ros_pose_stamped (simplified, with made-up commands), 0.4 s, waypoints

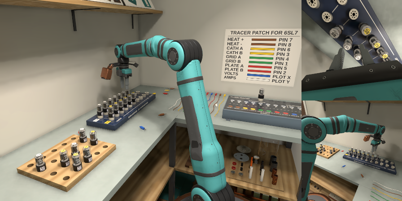R 543 -581 145, 1 -1 -100, -71 70 -1, 42. Base. Camera 227 745 514, 11 -94 -33, -99 -11 -2
pose: {position: {x: 0.5435, y: -0.5806, z: 0.1447}, orientation: {x: -0.386, y: 0.922, z: -0.005, w: 0.001}}
gripper: {position: 0.0415}
base: {forward: 0.0000, left: 0.0000, turn_left: 0.000}

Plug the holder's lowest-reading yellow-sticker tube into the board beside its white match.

pose: {position: {x: 0.5465, y: -0.4192, z: 0.1445}, orientation: {x: -0.322, y: 0.947, z: 0.000, w: 0.002}}
